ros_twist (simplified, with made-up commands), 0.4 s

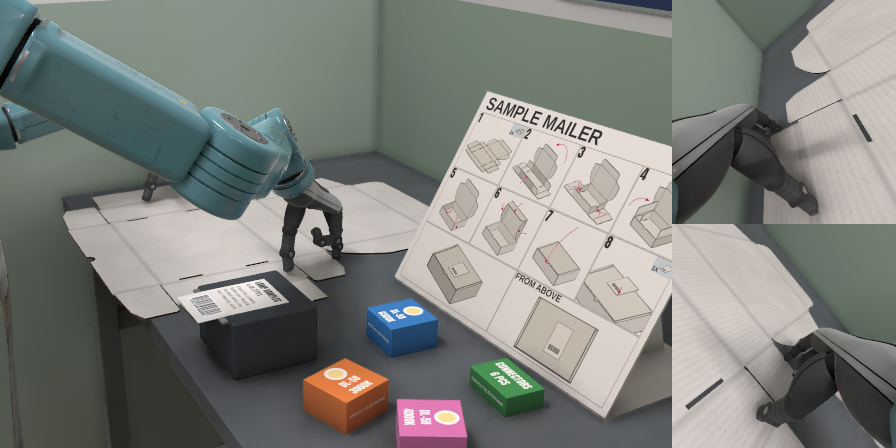R 579 -114 17, -8 0 -100, 100 4 -8, 52, tips 15 3 124, 16 95 125, 6 44 74. L 569 316 14, -6 -2 -100, -98 -21 6, 72, tips 15 12 123, 17 -106 123, 6 -43 75. Base. Camera -133 -1095 533, 57 74 -36, 79 -61 0

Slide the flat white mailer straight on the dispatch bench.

right_twist: {linear: {x: 0.000, y: 0.000, z: 0.000}, angular: {x: 0.00, y: 0.00, z: 0.00}}
right_gripper: {position: 0.048}
right_thumb: {thumb_x: 0.000, thumb_y: 0.000, thumb_z: 0.000}
right_index: {index_x: -0.002, index_y: -0.008, index_z: 0.001}
right_middle: {middle_x: 0.000, middle_y: 0.000, middle_z: 0.000}
left_twist: {linear: {x: -0.003, y: 0.000, z: 0.000}, angular: {x: 0.00, y: -0.01, z: 0.00}}
left_gripper: {position: 0.067}
left_thumb: {thumb_x: 0.000, thumb_y: 0.000, thumb_z: 0.000}
left_index: {index_x: -0.001, index_y: 0.015, index_z: 0.004}
left_middle: {middle_x: 0.000, middle_y: 0.000, middle_z: 0.000}
cmd_vel: {linear: {x: 0.000, y: 0.000}, angular: {z: 0.000}}
